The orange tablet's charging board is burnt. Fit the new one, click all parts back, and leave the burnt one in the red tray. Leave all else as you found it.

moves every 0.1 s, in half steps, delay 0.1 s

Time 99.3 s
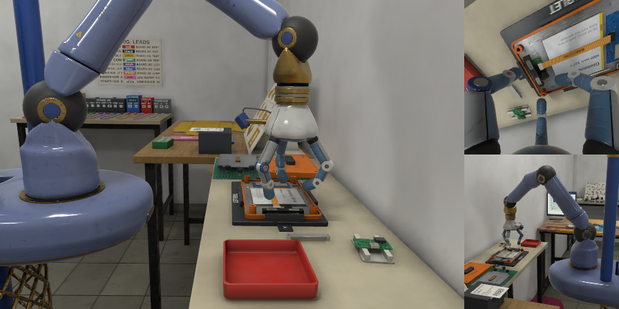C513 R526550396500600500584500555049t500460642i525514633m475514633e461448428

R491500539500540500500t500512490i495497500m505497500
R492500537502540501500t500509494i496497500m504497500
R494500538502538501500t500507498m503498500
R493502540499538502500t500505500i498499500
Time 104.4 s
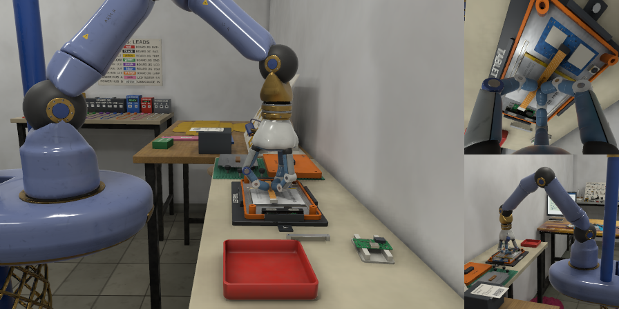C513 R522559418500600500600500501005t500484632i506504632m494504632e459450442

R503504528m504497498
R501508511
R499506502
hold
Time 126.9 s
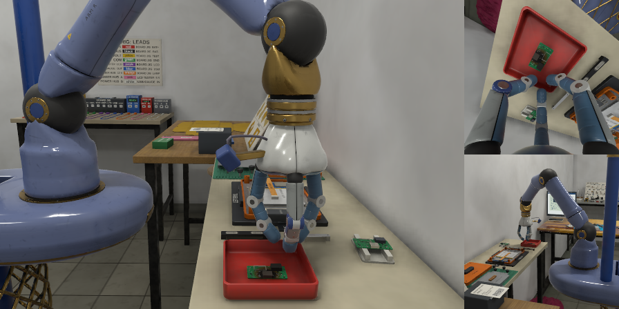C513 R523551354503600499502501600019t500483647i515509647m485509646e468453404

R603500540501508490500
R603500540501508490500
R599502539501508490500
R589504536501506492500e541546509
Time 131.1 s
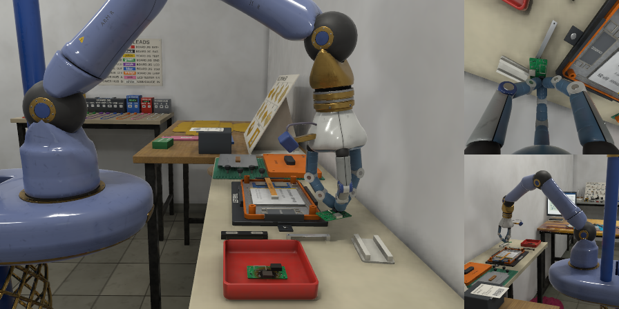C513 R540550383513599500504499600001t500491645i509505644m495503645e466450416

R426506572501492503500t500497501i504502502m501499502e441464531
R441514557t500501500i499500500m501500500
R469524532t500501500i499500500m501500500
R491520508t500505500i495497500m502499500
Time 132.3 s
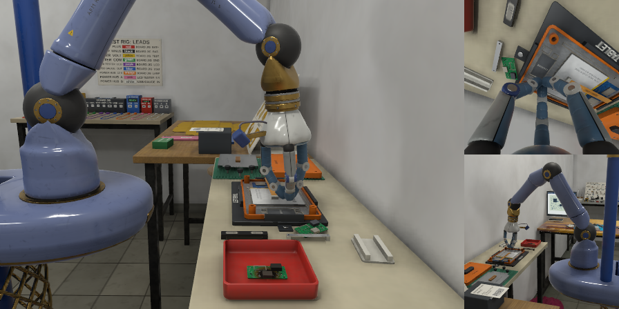C513 R527552393510600501500499600000t500493647i508504647m495504648e461447420

R540506442498500514500
R527512456499500510500
R513520479m506496496
R504516495
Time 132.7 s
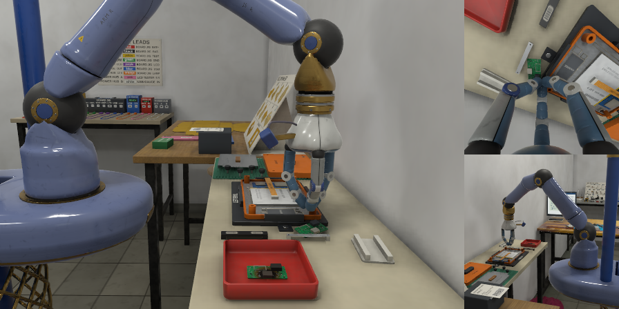C513 R534554383500600500500500600000t500493647i508504647m495504648e470454416

Rt500504497
Rt500504498m505496497
hold
Rt500504498
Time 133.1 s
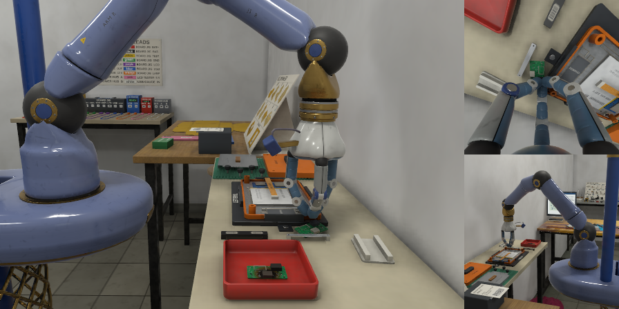C513 R534555383500600500500500600000t500493647i508504647m495504647e471454416

hold
Rm505497497
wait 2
R506506500t500503498
R513514500
R510516501
R504510501
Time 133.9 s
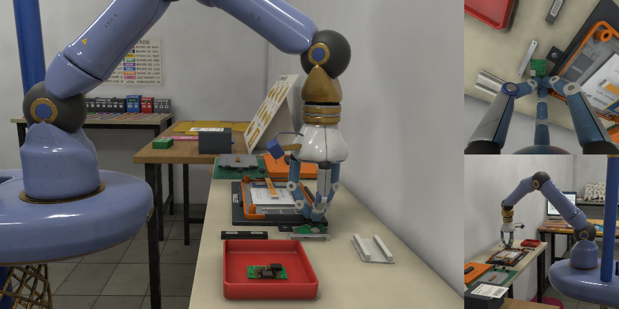C513 R536557383500600500500500600000t500492647i508504647m495504647e472455416

R500504500i495497497
hold
Ri496498497
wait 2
Rt500503498
R500502500m504498498
hold
R500500500
R501500498499504502500
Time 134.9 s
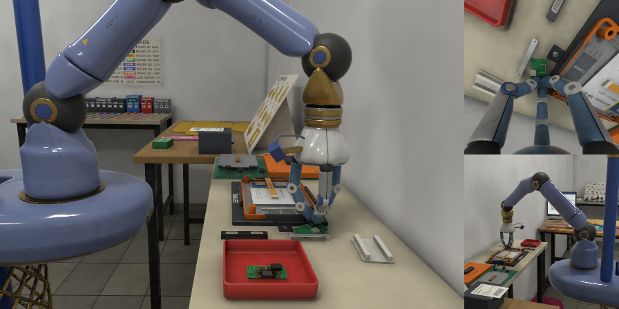C513 R536557383500600500500500600000t500492646i508504646m496504647e473456416

R505500497500510500500i496498498
R508502496500516500500
R508502496500518500500
R508500496500520500500m504498497
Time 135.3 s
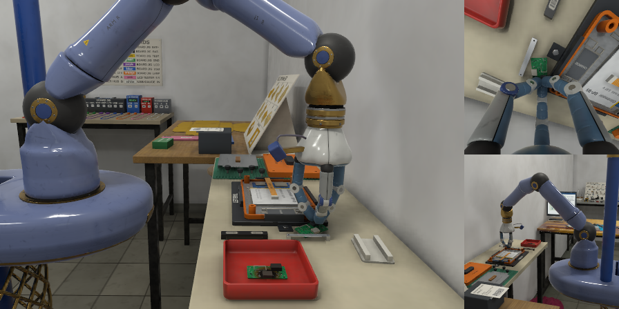C513 R537558383500600500508500600000t500492646i508504646m495504647e473457416

R508500496500520500500
R508502496500518500500
R507502498500516500500m504498498
R505502497500514500500
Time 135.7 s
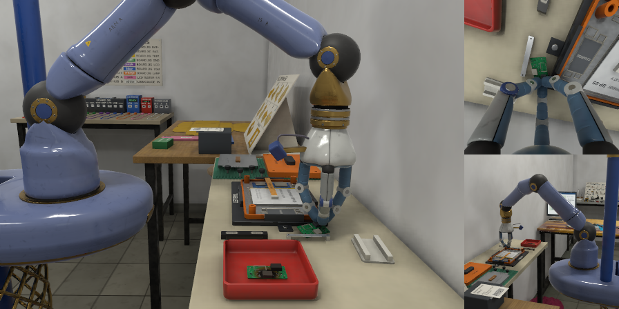C513 R539558382500600500523500597000t500492646i508503646m495504646e475459417

R503502497500512500500
R503500499500508500500
R503500499500504500500
hold
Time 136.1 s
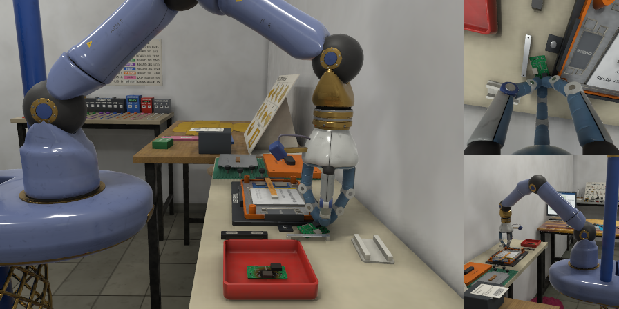C513 R540558381500600500529500596000t500492646i508503646m495504647e476459417

R500502500
R500502500
R500502500500502500500
R501502498500506500500
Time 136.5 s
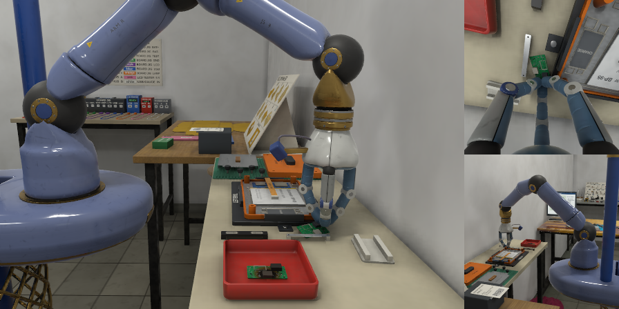C513 R540558381500600500530500595000t500492646i508503646m495504647e476460417

R503502499500508500500
R505502497500512500500
R506500496500516500500
R506500496500516500500
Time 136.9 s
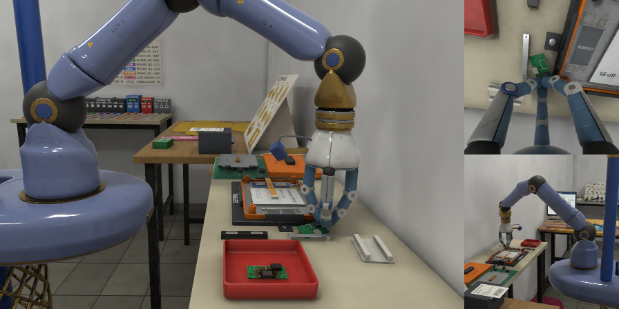C513 R540558381500600500538500593000t500492646i508503646m495504647e477461417

R506500496500516500500
R504502495500514500500i496498498
R503502497500512500500
hold
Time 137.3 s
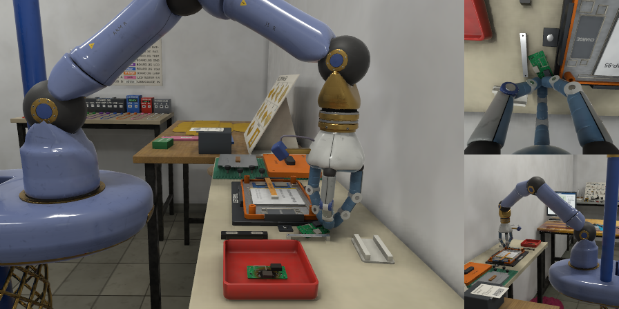C513 R541559380499600500547500588000t500492646i508503646m495504647e478462417

hold
R500500500
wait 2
R500494500500496500500
R500488500500490500500
R500490500499480497500t500500499i499500499m501500499
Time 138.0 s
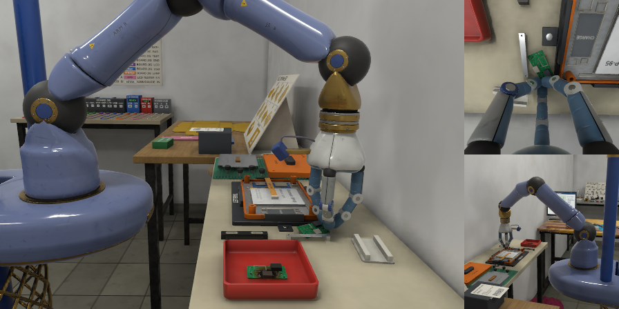C513 R542558380499600500546500589000t500492646i508503646m495504647e478461417

R499496502498472499500t500493500i504503500m494504500
R499500502500466500500t500489500i508505500m489507500
R501500504500466500500i507505501
R501500503500466500500
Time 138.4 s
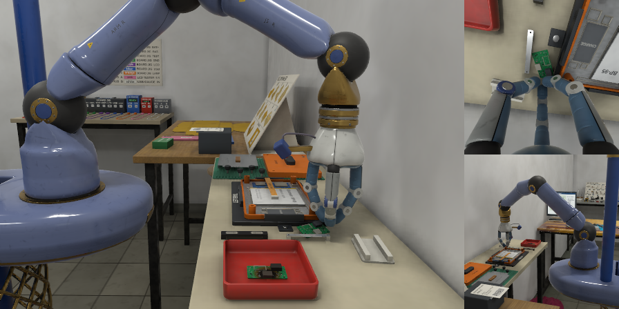C513 R542557380500600500527500596013t500484646i512506646m489508646e477460415

R499500504500466500500t500499500m497501500
R499500502500470500500
R499500502500476500500m500499500
R502500501500486500500m500499500
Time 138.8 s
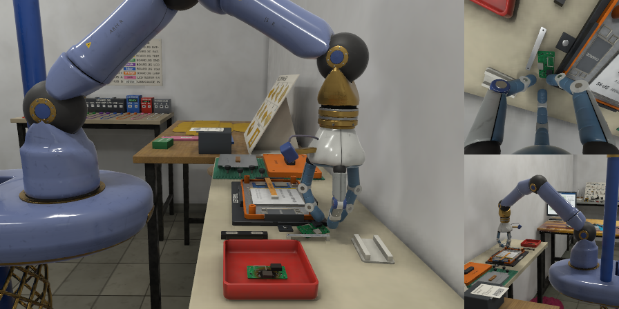C513 R542557381500600500504500600021t500481646i516509647m484511647e476459414

R500500500
hold
Rt500501501m501499500
hold
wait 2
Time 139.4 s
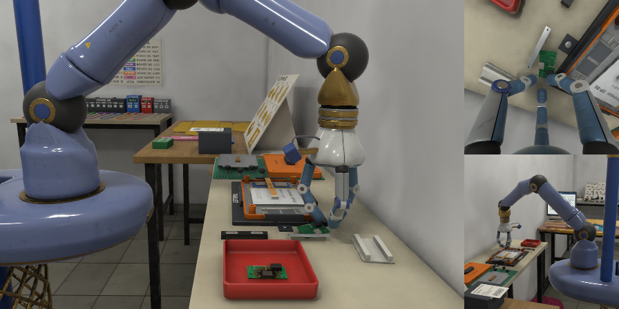C513 R542558381500600500500500600019t500482647i516509647m485509647e476459414

hold
R496498499500488500500t500498500i501501500m498500500
R494498498500476500500
R492498498500468500500
R490500497500466500500
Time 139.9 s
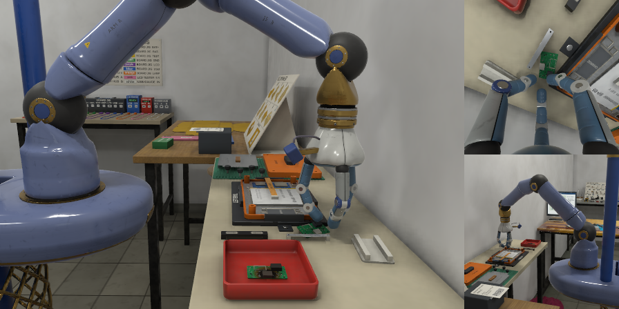C513 R541557381500600500489500599022t500481647i516509647m484509647e475458412

R490498497500464500500
R490498497500464500500e492494498
R490500497500466500500
R492500498500472500500
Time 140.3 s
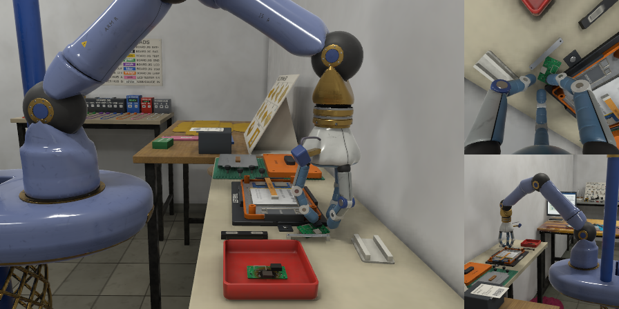C513 R539557380500600500464500593023t500481647i516509647m483509647e473457411

R496498499500484500500
R498498499500494500500
hold
hold
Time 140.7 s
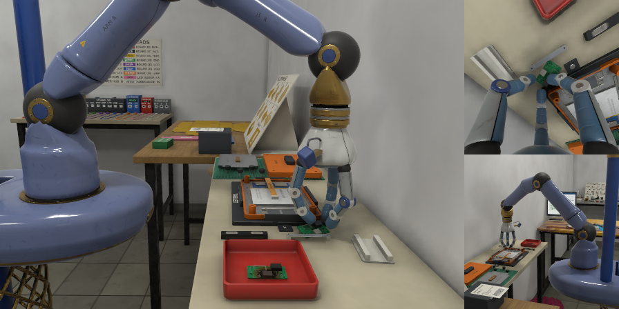C513 R538557380500600500455500589023t500481647i517509647m483509647e473457410

hold
R500504500500498500500
R500508500
R500510500
R500508500
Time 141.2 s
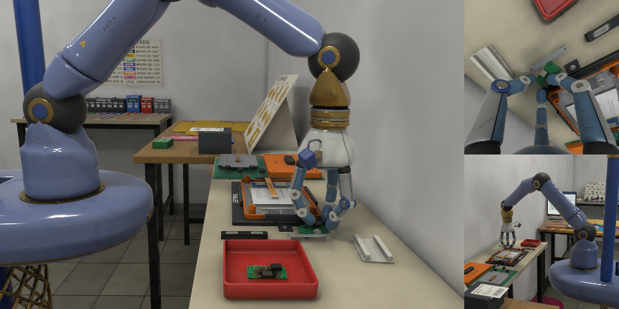C513 R538558380500600500454500589023t500481647i517509647m483509647e473457410

R500506500
hold
hold
Rt500504500i497499500m503499500
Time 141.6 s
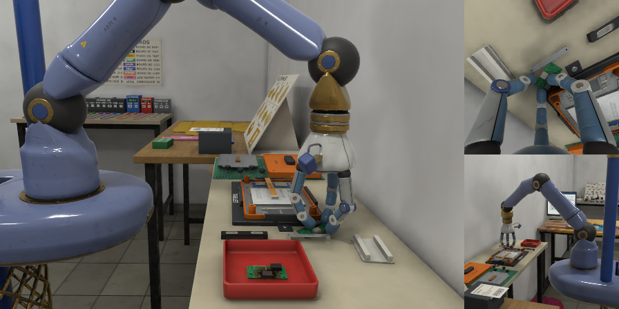C513 R538559380500600500454500589022t500481647i516509647m483509647e473457410

Rt500506500i495497500m504498500
Rt500506500m504498500
Rt500506500i495497500m505498500
Rt500506500i499500500m505497500
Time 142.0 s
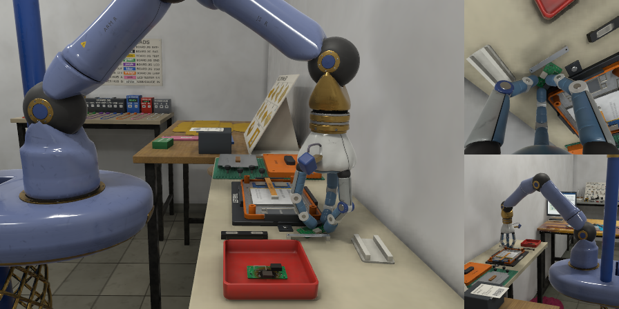C513 R538559380500600500454500589015t500486647i513507647m486508647e473457410

Rt500506499m506497499
Rt500506499i500501499m502499498
Rt500502499i495498498m506498497
Rt500504498i490495496m509496495
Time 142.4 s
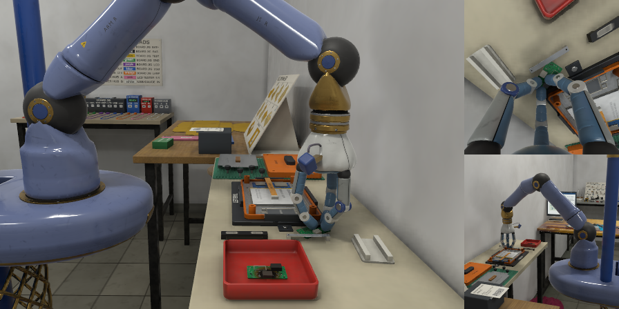C513 R538559380500600500454500589009t500493647i514507647m487506648e473457410

Rt500503497m510495495
Rt500503498i490497496
Ri491498496m511496495
Rt500503499i490498496m512495495
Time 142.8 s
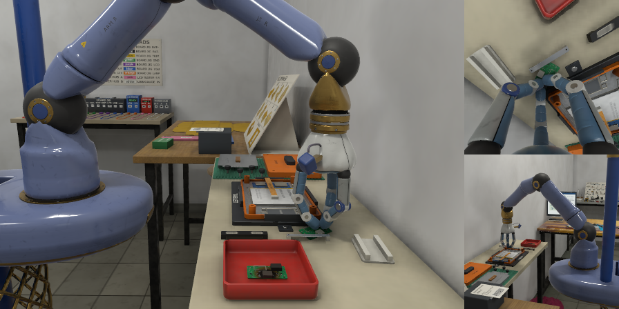C513 R538559380500600500454500589005t500496644i512503646m487505647e473457410

Ri489497495m513495494
Rt500501499i491499496m510497495
Rt500498501i495501499m507499497
hold
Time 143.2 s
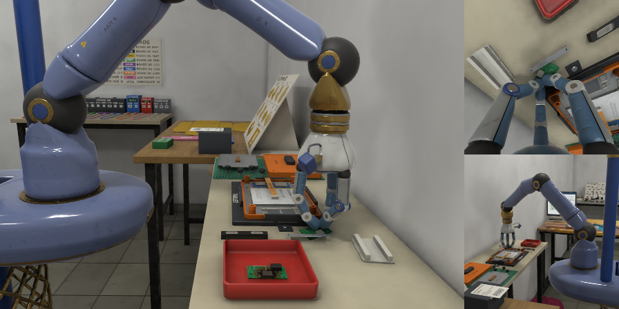C513 R538559380500600500454500589004t500496644i512502646m487505647e473457410

hold
Rt500503499i491499496m511496495
Rt500506496i487497493m514494492
Rt500506497i487497494
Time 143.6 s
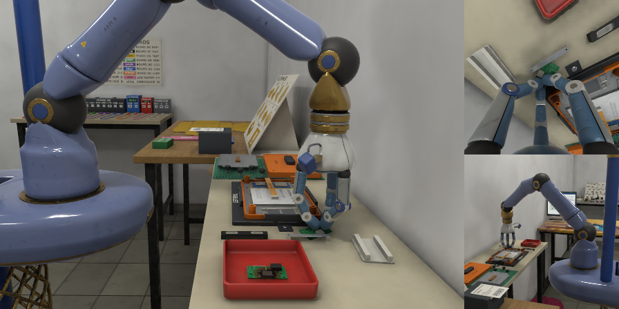C513 R538559380500600500454500589004t500495645i512503646m487505648e473457410

Rt500502499i491499496m511496495
Rt500498501i495501498m507499497
Rt500501500i491499497m511497495
Rt500504497i488497494m514495492
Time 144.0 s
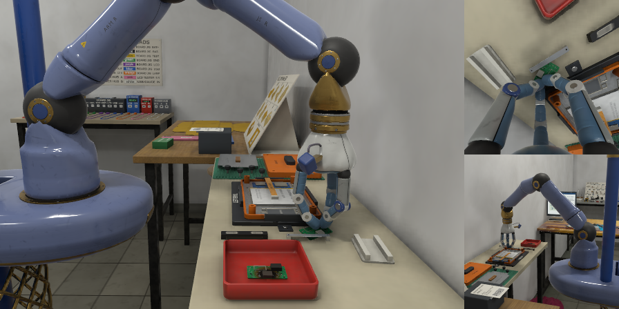C513 R538559380500600500454500589004t500496644i512502646m487504647e473457410

R503500499500510500500
R504500499500520500500
R504500499500516500500t500503499m514495493
hold
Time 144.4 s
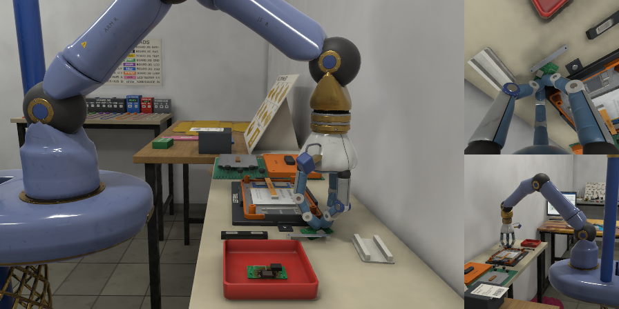C513 R539559380500600500460500592002t500497643i512502646m488504647e474458411

hold
R503500499500510500500t500503498
R504500499500520500500
R509500499500528500500
